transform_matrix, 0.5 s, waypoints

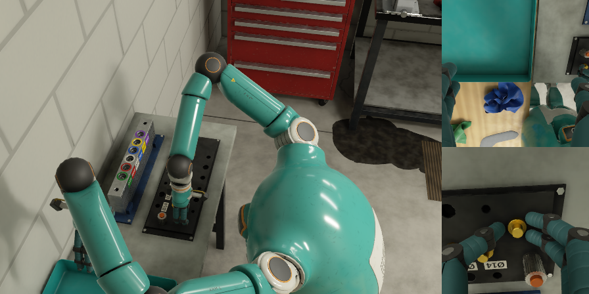R 373 -47 26, -1 3 -100, -6 100 3, 23, tips 0 -21 145, 12 19 146, -12 19 147. L 469 257 335, 0 0 -100, 0 -100 0, 126, tips 0 75 145, 12 -74 147, -12 -74 147. Base. Camera 42 757 1305, 17 -65 -74, -97 -24 -1
right matrix: -0.998 -0.056 -0.006 0.373 -0.057 0.998 0.029 -0.047 0.004 0.029 -1.000 0.026; gripper: 0.023; thumb: 0.000 -0.021 0.145; index: 0.012 0.019 0.146; middle: -0.012 0.019 0.147
left matrix: 1.000 0.000 0.001 0.469 0.000 -1.000 -0.002 0.257 0.001 0.002 -1.000 0.335; gripper: 0.126; thumb: 0.000 0.075 0.145; index: 0.012 -0.074 0.147; middle: -0.012 -0.074 0.147
base: 0.000 0.000 0.000

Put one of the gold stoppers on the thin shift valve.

right matrix: -0.998 -0.056 -0.005 0.373 -0.056 0.998 0.029 -0.047 0.004 0.030 -1.000 0.025; gripper: 0.013; thumb: 0.000 -0.014 0.145; middle: -0.012 0.012 0.145
